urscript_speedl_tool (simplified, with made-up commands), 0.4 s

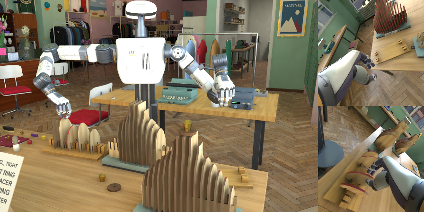R -529 444 1483, 0 100 0, 95 0 -31, 17, tips 15 31 124, 24 63 125, 6 63 125, -10 40 67, -22 39 60. L 302 345 1334, 0 100 0, -11 0 99, 23, tips 15 -28 124, 23 -66 126, 6 -66 125, -10 -40 66, -22 -39 60. Base. Camera 637, 0 26 97, 100 1 0

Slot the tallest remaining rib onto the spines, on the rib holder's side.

right: speedl(in_tool([0.000, 0.000, 0.027, 0.00, 0.00, 0.00]), a=5)
right: rq_move(208)
right: set_thumb([0.000, 0.000, 0.000])
right: set_index([0.000, 0.000, 0.000])
right: set_middle([0.000, 0.000, 0.000])
right: set_ring([0.000, 0.000, 0.000])
right: set_little([0.000, 0.000, 0.000])
left: speedl(in_tool([0.000, 0.000, 0.000, 0.00, 0.00, 0.00]), a=5)
left: rq_move(194)
left: set_thumb([0.000, 0.000, 0.000])
left: set_index([0.000, 0.000, 0.000])
left: set_middle([0.000, 0.000, 0.000])
left: set_ring([0.000, 0.000, 0.000])
left: set_little([0.000, 0.000, 0.000])
set_base([0.000, 0.000, 0.000])
